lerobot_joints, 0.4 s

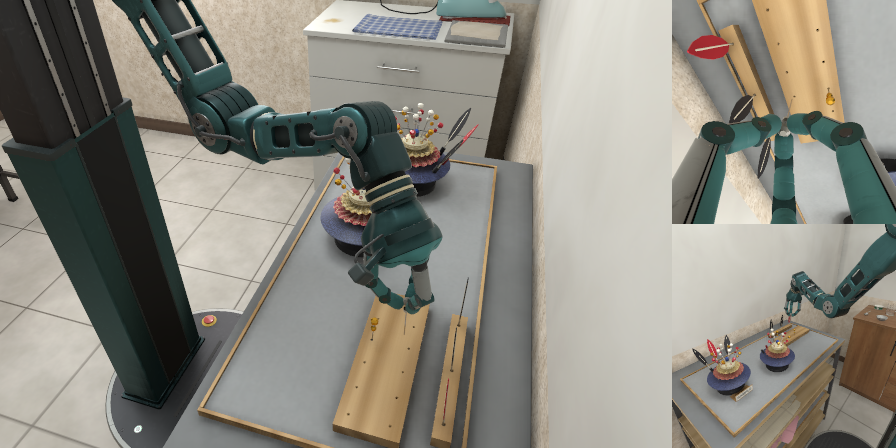R joints 20 29 83 -17 -67 -149, 588 -205 165, 16 -1 -99, -66 74 -11, 7, tips 0 -12 152, 11 6 152, -10 6 152. Torso joints 792. Base. Camera 638 -674 675, -24 74 -63, 95 30 -1
{"j1.pos": 19.5, "j2.pos": 28.5, "j3.pos": 82.7, "j4.pos": -17.2, "j5.pos": -67.5, "j6.pos": -149.2, "grip.pos": 5, "thumb_x.pos": 0.0, "thumb_y.pos": -11.8, "thumb_z.pos": 151.6, "index_x.pos": 10.7, "index_y.pos": 6.2, "index_z.pos": 151.9, "middle_x.pos": -9.7, "middle_y.pos": 5.6, "middle_z.pos": 152.2, "t1.pos": 791.8, "forward.pos": 0.0, "left.pos": 0.0, "turn_left.pos": 0.0}

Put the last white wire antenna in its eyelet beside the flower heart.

{"j1.pos": 9.8, "j2.pos": 21.2, "j3.pos": 101.6, "j4.pos": -20.2, "j5.pos": -81.7, "j6.pos": -144.3, "grip.pos": 0, "thumb_x.pos": 0.0, "thumb_y.pos": -2.7, "thumb_z.pos": 146.4, "index_x.pos": -2.6, "index_y.pos": -1.4, "index_z.pos": 143.7, "middle_x.pos": 3.4, "middle_y.pos": -1.9, "middle_z.pos": 143.9, "t1.pos": 791.8, "forward.pos": -0.1, "left.pos": 0.0, "turn_left.pos": 0.0}
